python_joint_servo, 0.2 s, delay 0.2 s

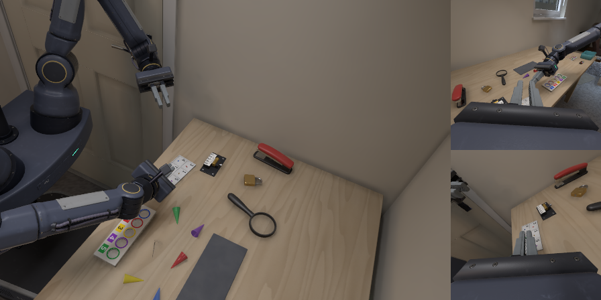R joints 29 67 51 95 3 27 113, 512 57 101, 8 92 -39, 88 -25 -40, 2. L joints 28 9 -3 130 82 58 26, 429 197 223, 65 -72 -25, -76 -64 -11, 12. Torso joints 482. Camera 780 -573 880, -12 70 -70, 95 30 13
right.servo_j([0.508, 1.168, 0.890, 1.665, 0.052, 0.465, 1.969])
right.gripper.move(0.002)
left.servo_j([0.483, 0.162, -0.050, 2.269, 1.437, 1.014, 0.448])
left.gripper.move(0.012)
torso.move(0.482)

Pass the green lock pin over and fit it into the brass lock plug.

right.servo_j([0.547, 1.342, 0.999, 1.370, 0.060, 0.929, 1.883])
right.gripper.move(0.004)
left.servo_j([0.373, 0.429, 0.042, 2.090, 1.500, 0.988, 0.581])
torso.move(0.481)
